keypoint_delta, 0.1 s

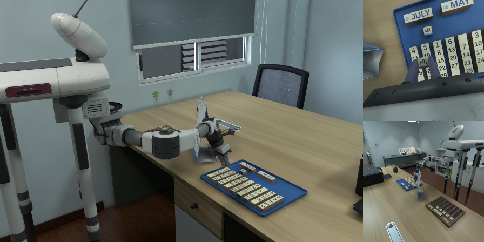R 186 725 1431, 33 92 21, 56 -1 -83, 25. Base. Camera 1558, -1 34 94, 100 3 0

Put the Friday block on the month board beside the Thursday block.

R441496534490506489484507499 B500500500
